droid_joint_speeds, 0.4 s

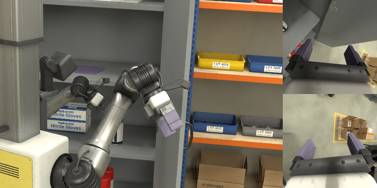R joints 129 0 35 117 57 77 -98, 39 -538 441, -12 -64 -76, -72 -47 51, 94. L joints 81 16 -50 100 -112 82 37, 555 -40 256, 44 -62 -65, -67 -71 23, 94. Torso joints 121. Base. Camera -1165 -1003 917, 87 41 -28, 44 -90 5

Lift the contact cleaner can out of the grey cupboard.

[-0.26, 0.00, -0.41, 0.06, -0.21, -0.17, 0.25, 0.00, -0.28, 0.18, -0.04, 0.10, -0.44, -0.41, -0.09, 0.00, 0.000, 0.000, 0.000, 0.000]
